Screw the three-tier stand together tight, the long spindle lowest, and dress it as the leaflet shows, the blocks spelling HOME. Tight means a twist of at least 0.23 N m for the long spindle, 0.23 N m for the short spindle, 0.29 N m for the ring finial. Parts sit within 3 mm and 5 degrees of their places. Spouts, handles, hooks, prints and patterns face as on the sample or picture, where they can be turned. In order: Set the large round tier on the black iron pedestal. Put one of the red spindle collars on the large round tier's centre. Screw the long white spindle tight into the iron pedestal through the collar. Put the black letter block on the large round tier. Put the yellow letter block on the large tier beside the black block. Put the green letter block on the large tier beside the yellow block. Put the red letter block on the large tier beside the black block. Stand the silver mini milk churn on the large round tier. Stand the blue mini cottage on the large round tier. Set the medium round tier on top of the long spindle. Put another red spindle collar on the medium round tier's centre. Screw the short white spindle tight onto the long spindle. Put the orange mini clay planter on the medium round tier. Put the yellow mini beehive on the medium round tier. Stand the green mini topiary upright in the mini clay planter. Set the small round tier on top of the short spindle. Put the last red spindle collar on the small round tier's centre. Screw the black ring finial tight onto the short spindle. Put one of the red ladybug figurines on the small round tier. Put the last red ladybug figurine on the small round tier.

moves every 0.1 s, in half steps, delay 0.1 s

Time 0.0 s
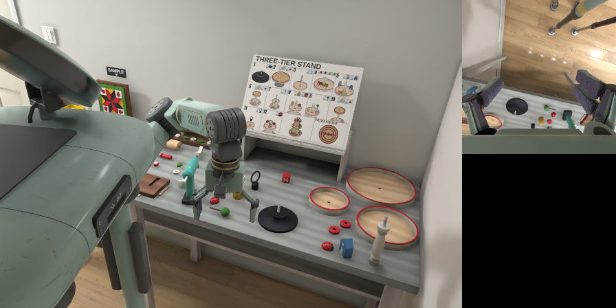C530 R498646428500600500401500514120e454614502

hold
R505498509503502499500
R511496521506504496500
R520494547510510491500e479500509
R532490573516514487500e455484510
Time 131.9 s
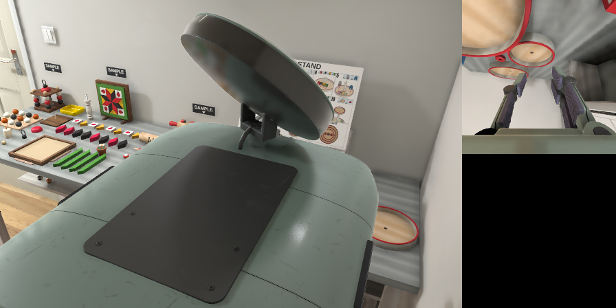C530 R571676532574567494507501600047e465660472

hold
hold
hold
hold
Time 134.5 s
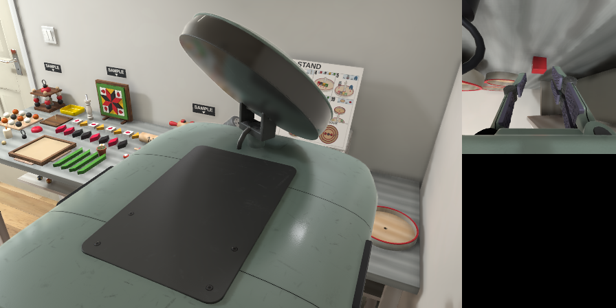C530 R550692562574567494508500600047e478662479

R535532499
R522522498
R509510499
hold
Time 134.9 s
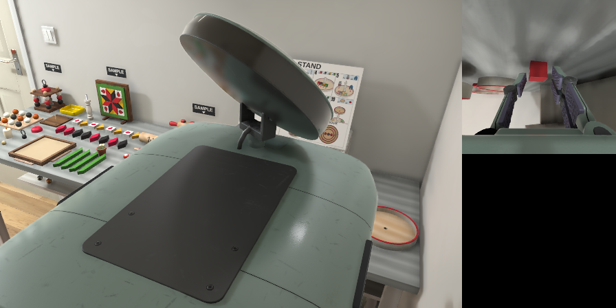C530 R556699561574567494508500600047e480665480

hold
R500500500500500500479
hold
hold
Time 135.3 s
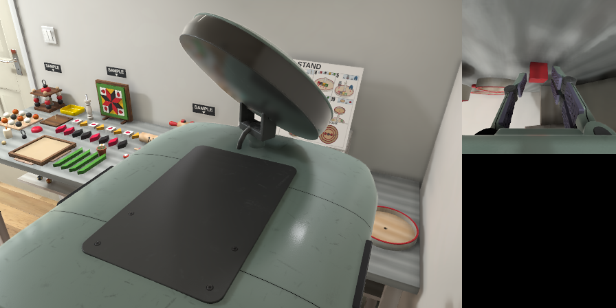C530 R557699561574567494508500600043e481665480

hold
hold
hold
hold
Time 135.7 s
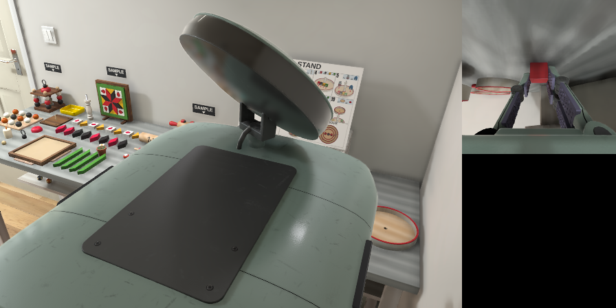C530 R557699561574567494508500600029e481665480

R500500500500500500496
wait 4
R489490500
R477478499
R460460497500502500500
R451448489499506502500
R449438467499510502500
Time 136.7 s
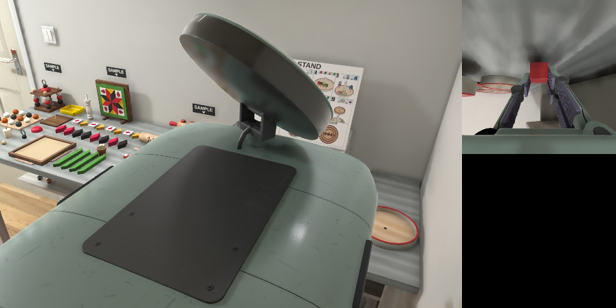C530 R552695561574567494509500600029e478663480

R454434443499512502500
R462434423500514500500
R468442412500514500500e441500460
R469454404500516500500
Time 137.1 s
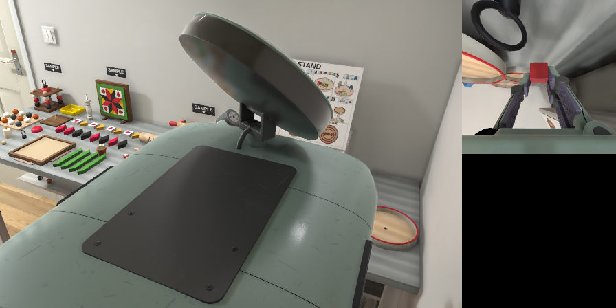C530 R543682551573568489516499599029e468658474

R468466400498516499500
R467482393498516499500
R467498393498516499500
R466508390498516499500
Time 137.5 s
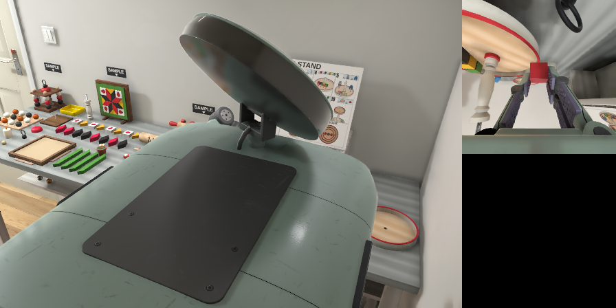C530 R536674531571568482525499597029e456660464

R466510390498514499500
R468510391498514499500
R467510393498514499500
R471512405496514499500e474536440
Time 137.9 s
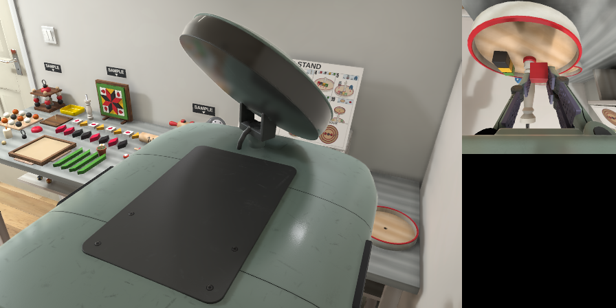C530 R529676509569568476534499594029e445665450

R478512425497512497500e482530452
R484514447499510497500e490524466
R491512468
R497508486
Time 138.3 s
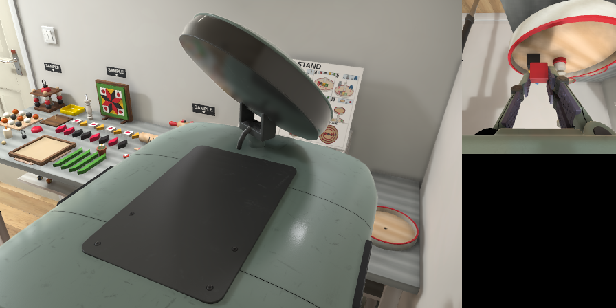C530 R524678493568567470541499591029e440671439

R500504496499502502500
hold
hold
hold
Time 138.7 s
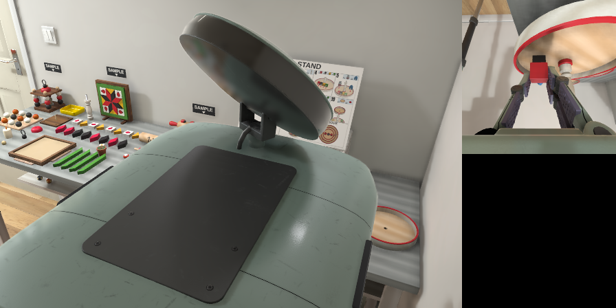C530 R523679491567567469543499590029e440672438

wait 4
R497510501
R496522500500502500500
R497532501
R500536500
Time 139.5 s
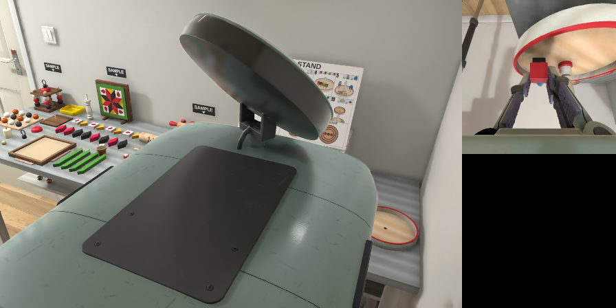C530 R523681491567567469543499590029e440673437

R500530500
R500522500
R500512500
R501506498500500500510
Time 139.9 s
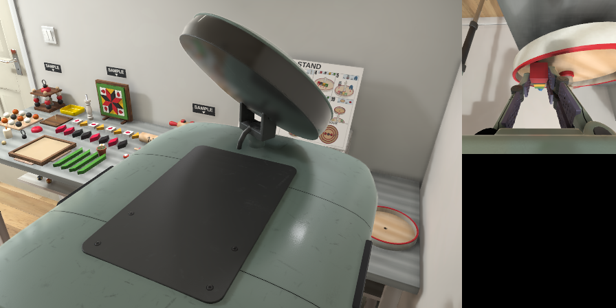C530 R523687491567567468543499590029e440676436

R500500500502500501508
R500500500
R500500500500500500500
hold
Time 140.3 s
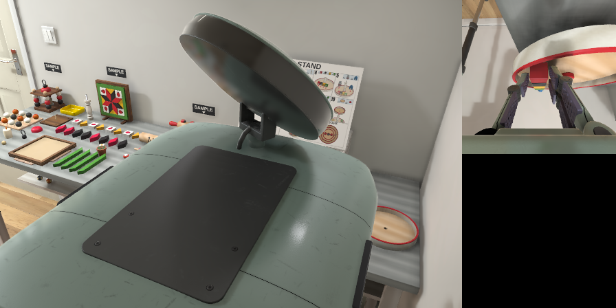C530 R523688491567568469543499590037e440676435

hold
R490488505
R477476510
R461460523500494504500
